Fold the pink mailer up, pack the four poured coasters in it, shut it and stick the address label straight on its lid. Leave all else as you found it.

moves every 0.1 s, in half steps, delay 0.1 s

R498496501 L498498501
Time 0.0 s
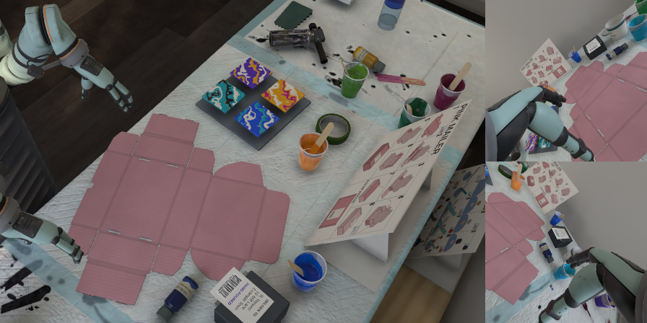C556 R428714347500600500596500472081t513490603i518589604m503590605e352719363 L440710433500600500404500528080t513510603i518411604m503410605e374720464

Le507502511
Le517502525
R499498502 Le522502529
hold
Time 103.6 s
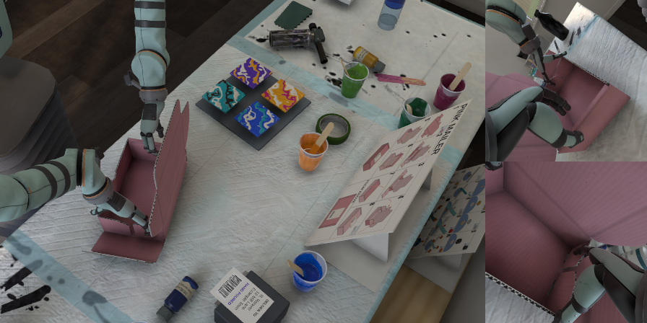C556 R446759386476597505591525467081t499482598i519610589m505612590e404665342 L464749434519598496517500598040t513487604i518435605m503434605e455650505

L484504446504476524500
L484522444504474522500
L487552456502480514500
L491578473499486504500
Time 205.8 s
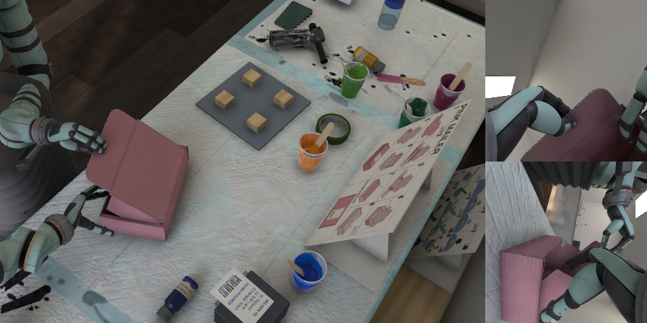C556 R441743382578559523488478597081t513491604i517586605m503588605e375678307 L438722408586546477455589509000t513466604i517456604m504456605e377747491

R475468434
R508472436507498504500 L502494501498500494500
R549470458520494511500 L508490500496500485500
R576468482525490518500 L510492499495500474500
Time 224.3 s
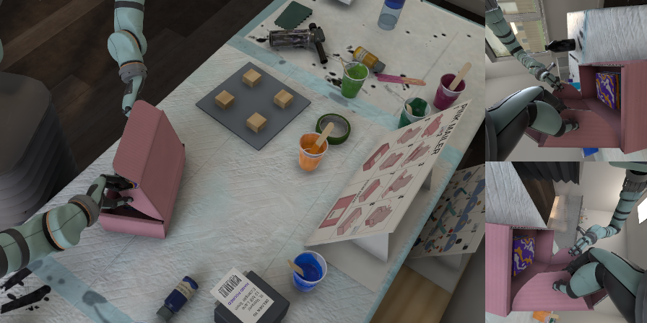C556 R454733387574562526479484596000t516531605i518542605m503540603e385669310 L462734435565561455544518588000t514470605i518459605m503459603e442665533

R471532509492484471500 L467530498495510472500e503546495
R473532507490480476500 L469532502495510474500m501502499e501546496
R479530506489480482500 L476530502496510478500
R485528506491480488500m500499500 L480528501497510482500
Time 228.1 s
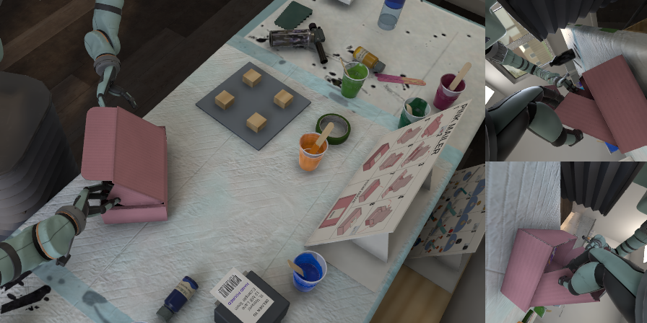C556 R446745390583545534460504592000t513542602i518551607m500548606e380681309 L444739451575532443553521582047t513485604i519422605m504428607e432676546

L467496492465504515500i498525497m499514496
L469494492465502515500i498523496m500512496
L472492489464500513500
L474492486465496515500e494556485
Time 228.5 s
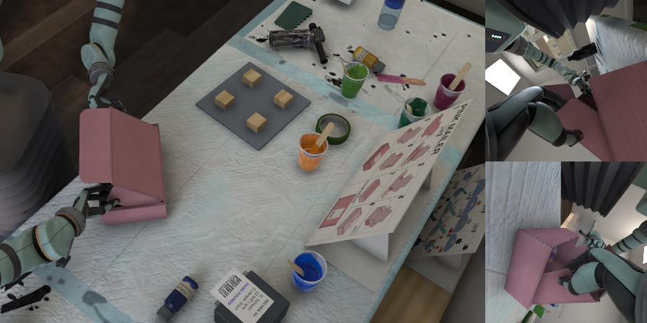C556 R446745389582545535459504591000t513542602i518551607m500549606e380681309 L439738446572525435550546573034t513485604i519438605m503438605e431687545

L475492484465494515500i498510497m500505497
L476490479467492515500i498506498m500503497
L477488477469488514500i499501500m500501499
Rt504527482i497471485m504488494 L480488472469486514500i500497501m499499500
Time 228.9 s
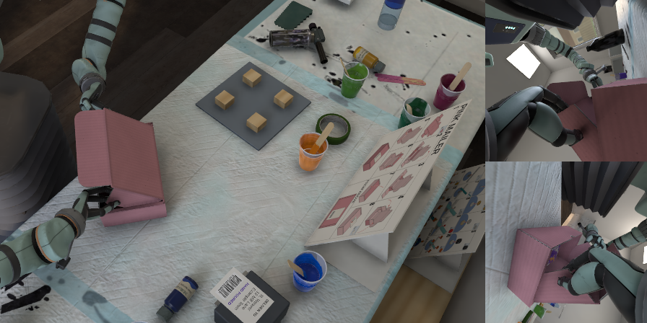C556 R446745388582545535459504591000t513540602i518549607m500547605e380680308 L435737441573517434540568561025t513485604i517450602m504443603e430699541

Rt504528482i497473486m503490495 L481488468469486516500i500494502m499497500
L483488465469484516500i500492502m499496501
L487486464471484516500t503496500i501491502m500496502
Ri497474487m502492496 L488484462473482515500t503496500i501492501m500495502e471562454
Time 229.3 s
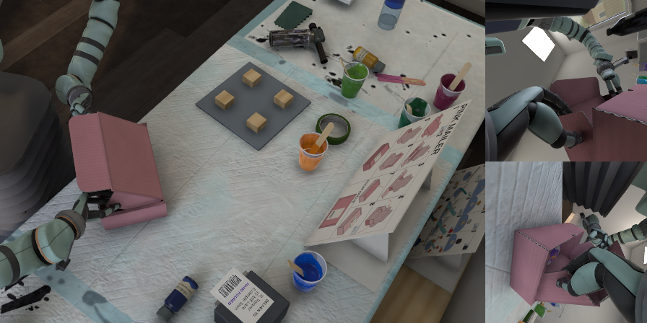C556 R446745388582545535459505591000t514537603i518547607m502545605e380680308 L431735435579511440525584548032t511488604i517445604m503441603e424715535

L488484460475480515500t503496500
Rt503530481m502494497 L488484460477478516500m501496501
L489484459477476516500
L489482459477476516500m501497501
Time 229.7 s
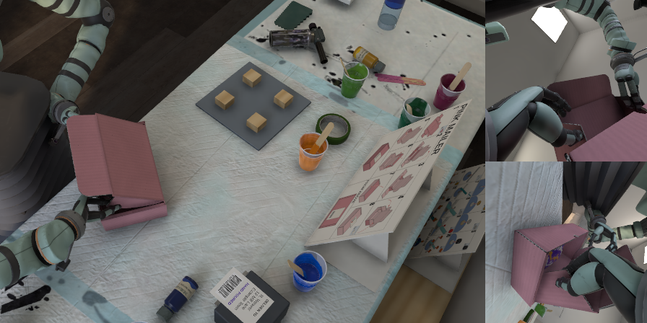C556 R446745387582545534459505591000t515537603i518547607m503544604e380680308 L429732426586510450508594533035t513485604i517437605m503437605e416728524

Rt503531479 L490480461480476518500
L492480461482476517500t499501500m500498500
L492480461482474517500e449536422
Rt503530480 L491480459484474517500
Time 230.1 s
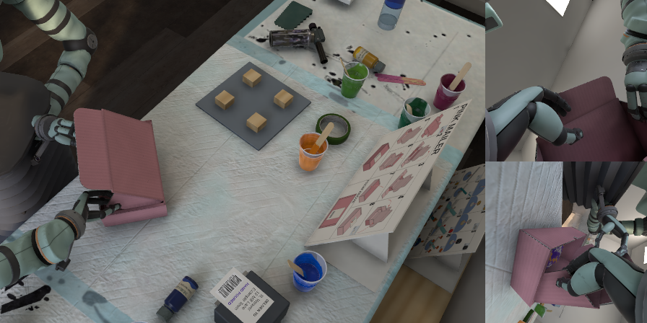C556 R446745388582545534459505591000t514537603i518547607m503545605e380680308 L428729418593514465491598517034t514483604i518437605m504436606e404740510

L492480463485476514500
L494486479490484509500
hold
Rt504531479i497474487
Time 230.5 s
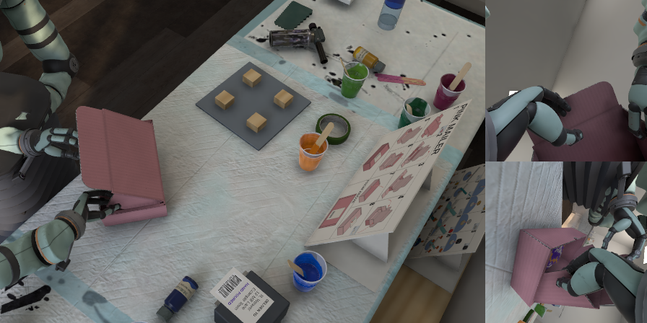C556 R446745387582545535459504591000t514538603i518547607m503545605e380680308 L427726410596520480480598503035t513484604i518437605m504437605e394745494

hold
hold
Lm499497500
hold
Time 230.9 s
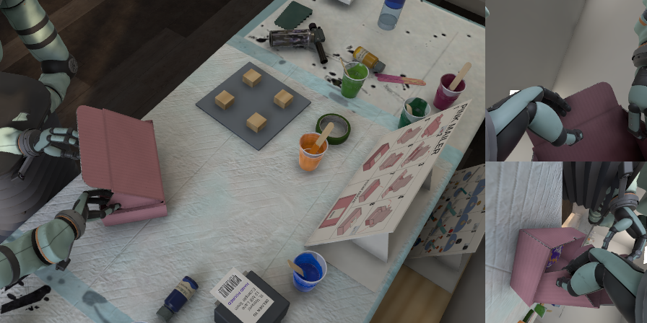C556 R446745388582545535459504591000t514538603i519548607m503545605e380680308 L427726411596520480480598503035t513485604i518437605m504436605e394745494

Re511486501
Re522476505
Re527472508
Ri497475487m500494497e529468509
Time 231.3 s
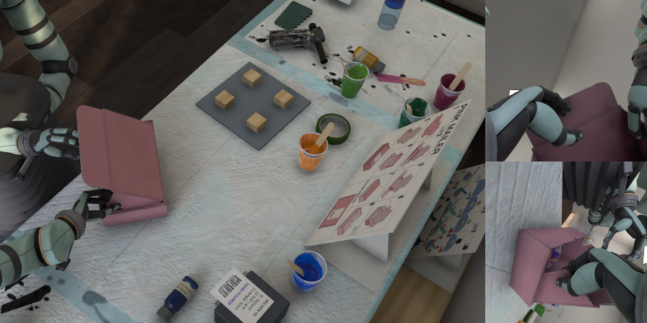C556 R446745388582545535459504591000t514538603i519548607m503545605e382678309 L427726411596520480480598503035t513485604i518437605m503436605e394745494

Re534464512 Lm501498501
Re539462517
Re542458520
Re543460524
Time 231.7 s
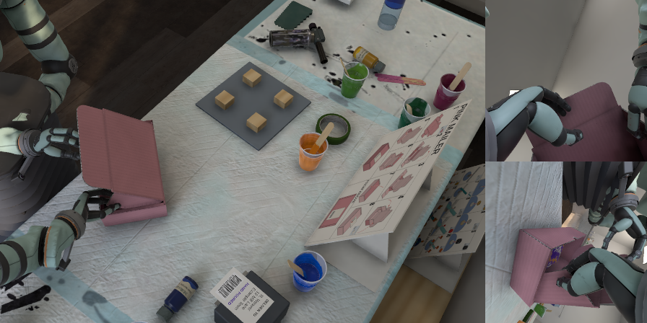C556 R446745388583545535459504591000t514538603i518548607m502545605e389670311 L427725411596520480480598503035t513485604i518437605m503436606e394745494

Re529474517 Lm500499500
hold
hold
R498500501498504501500 L496500501m500499500
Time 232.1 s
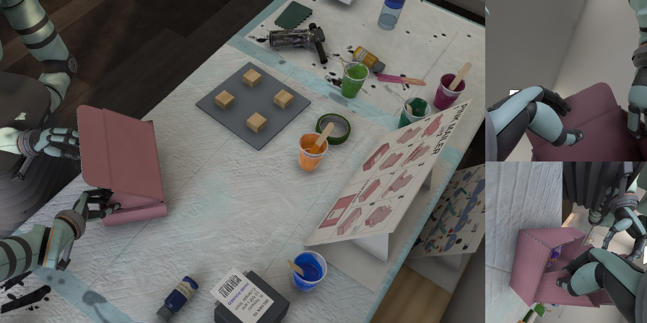C556 R446745388583545535459504591000t514538603i518548607m502546605e395665315 L427726411596520480480598503035t513485604i518437605m504436606e393745494

R499498502498510501500 L493504504
R499498504498514499500 L491504506
R499498504496516499500 L492502508m500499500
R499498504496518501500t505531478i497475488m501493497e485518491 L494502508m500499500
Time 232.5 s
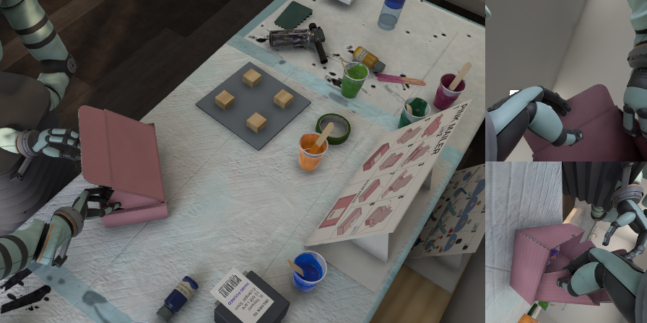C556 R446745388585545528466505594000t514538603i518548607m502546606e392667313 L426727411596520480480598503035t513485604i518437605m504436605e393745495

R497498505498520501500 L494502510m500500499
R498498509496518499500 L497500513
R499498511496518499500 L500498516
R501498512494518500500 L502498516m500500501
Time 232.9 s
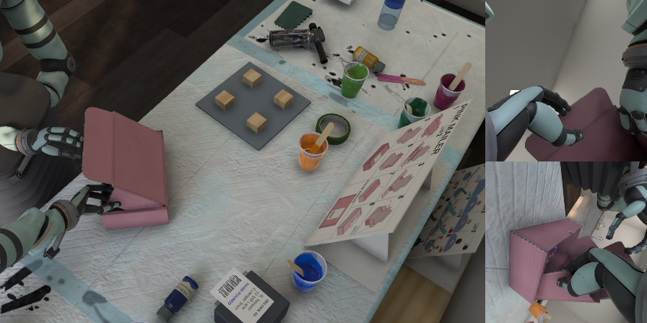C556 R446745389588546515480507598000t514538602i519548607m502547606e391670312 L425727413596520480480598503035t513485604i518437605m504436604e392745496

R501498512492516500500 L502498516
R503498510492514500500 L502498516
R502498508492514500500 L502498514
R503498510492512502500 L502498514
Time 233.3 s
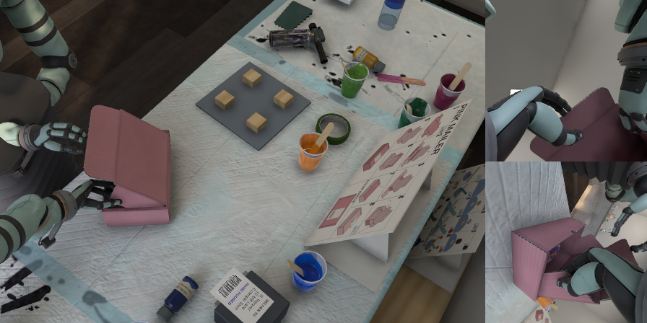C556 R447745390589546502491512599000t514538603i519548607m502547606e396669316 L425728416596520480480598503035t513485604i518437605m504436605e392745500

R503498512490508503500 L500498515
R504498509490504501500 L501498510
R504498507492504500500
R502498508492502502500
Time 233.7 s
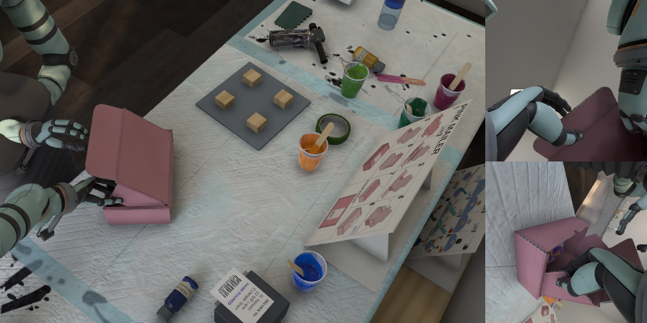C556 R447745392588547495496518598000t514538603i519548607m502547606e402667319 L426728418596520480480598503035t513485604i518437605m504436606e392745502

R502498508492500502500i496476489m501494498
hold
hold
hold
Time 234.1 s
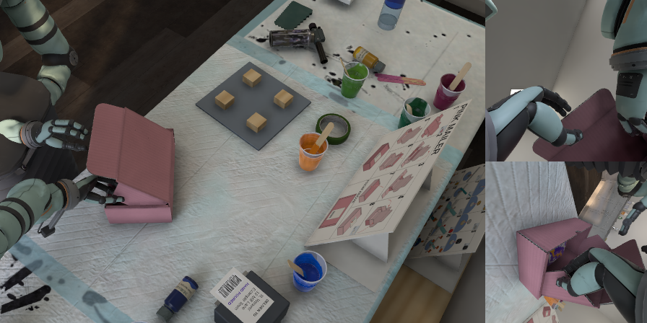C556 R448745392588547493496522598000t515538603i519548607m503546606e405666322 L426728418596520480480598503035t513485604i518437605m504436606e392745502

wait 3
L499498504
hold
hold
L499496502
L498494501500498500500
L499484490500488500500
